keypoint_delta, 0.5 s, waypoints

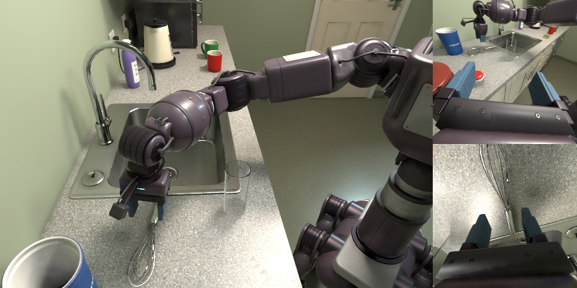R -144 516 416, -5 100 -8, -99 -4 9, 55. L 336 385 180, -71 7 70, 71 13 70, 94. Camera 630, 1 62 79, 100 -2 0

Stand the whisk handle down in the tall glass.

R496533494498500501499499501 L500500501500499499500499499
